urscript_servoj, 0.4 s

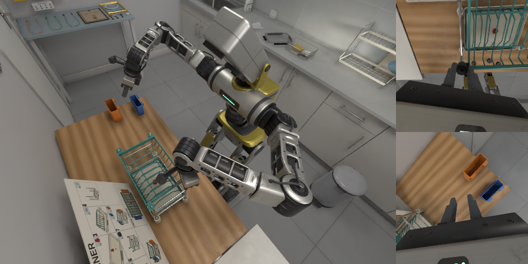R joints 138 71 -123 118 -95 90 -102, 426 -365 252, 35 -24 -91, -58 -82 0, 26. L joints 105 40 -91 101 -77 96 -134, 437 154 220, 0 0 -100, -27 -96 0, 25. Torso joints 378. Base. Camera 590 359 852, -41 -45 -79, -80 60 7
servoj([2.4145, 1.2365, -2.1461, 2.0582, -1.6666, 1.5676, -1.7846]) # right
rq_move(194) # right
servoj([1.8321, 0.6900, -1.5935, 1.7543, -1.3471, 1.6763, -2.3364]) # left
rq_move(198) # left
set_torso([0.378])
set_base([0.000, 0.000, 0.0000])

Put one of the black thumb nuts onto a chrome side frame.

servoj([2.4154, 1.2375, -2.1456, 2.0590, -1.6661, 1.5689, -1.7849]) # right
servoj([1.8289, 0.6904, -1.5959, 1.7572, -1.3514, 1.6715, -2.3349]) # left
rq_move(158) # left
